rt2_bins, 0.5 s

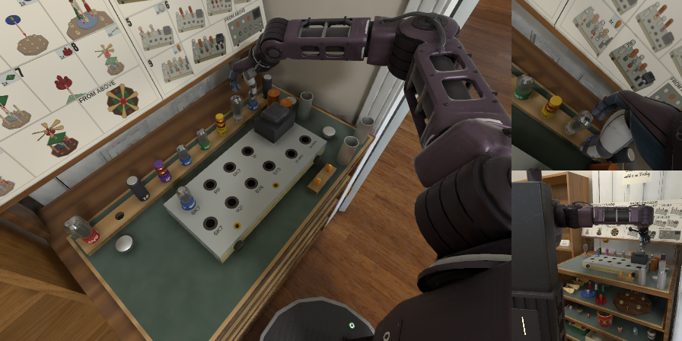R 460 -562 141, -1 2 -100, 90 -44 -1, 45, tips 13 10 104, 20 68 106, 5 68 105, -8 33 55, -18 33 50. Base. Camera 255 -15 614, 17 -54 -83, -96 -29 -1

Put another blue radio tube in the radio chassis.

0 126 79 111 129 129 108 111 128 128 128 128 128 128 128 128 128 128 128 128 128 128 128 128 128 128
